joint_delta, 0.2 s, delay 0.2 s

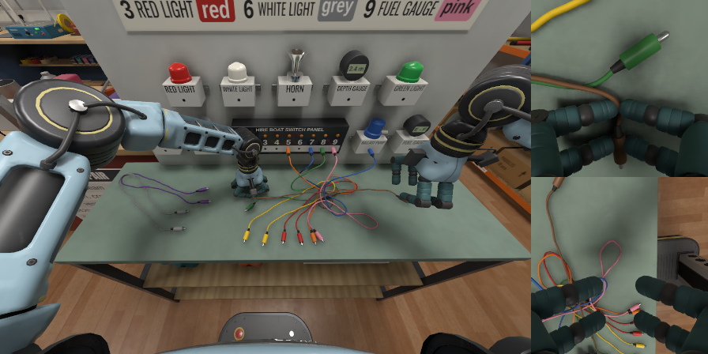R joints 115 80 -96 122 -77 103 48, 374 -321 174, 0 0 -100, -100 8 0, 26, tips 19 -21 109, 19 21 109, -19 21 109, -19 -21 109. L joints 110 7 -134 80 -57 56 157, 507 49 -7, 0 0 -100, -22 97 0, 0, tips 19 7 109, 19 -9 109, -19 -11 107, -19 11 107. Torso joints 644. Base. Head 0 48. Camera 131 -2 502, 67 0 -74, 0 -100 0

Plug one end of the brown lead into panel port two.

R500499500499500500500499t500500500i500500500m500500501r500500500 L498500499500499498498511t500508499i500493499m500496501r500505501 B500500500 E500500
